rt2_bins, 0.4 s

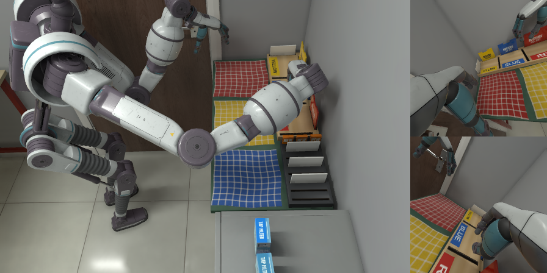R 856 -360 152, 12 23 -97, 42 87 26, 22, tips 21 37 153, 30 79 155, 6 79 154. L 654 -28 202, 0 0 -100, -100 0 0, 119, tips 21 14 152, 30 -130 154, 6 -130 154. Base. Camera 192 -1179 1125, 20 59 -78, 91 -41 -8

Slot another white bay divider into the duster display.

0 99 69 130 116 133 127 207 128 128 128 128 128 128 128 128 128 128 128 128 128 128 128 0 128 128 128 128 128 128 128 128 128 128 128 128
